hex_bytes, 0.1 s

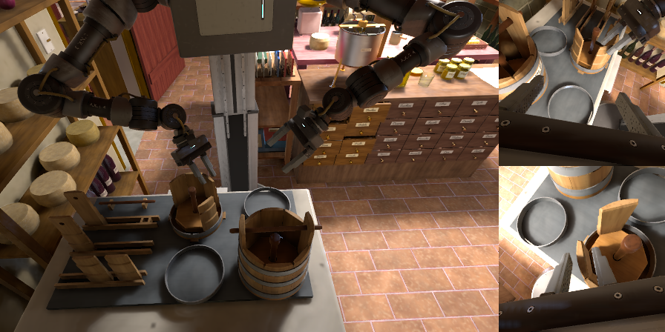R -141 614 582, 44 81 -38, -67 1 -74, 31. L 77 519 576, -73 64 -23, -30 0 96, 110. Base. Camera 774, -1 70 71, 100 1 0

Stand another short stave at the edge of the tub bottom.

8568CD79A8458037ADB6A800800800800800800000800800800
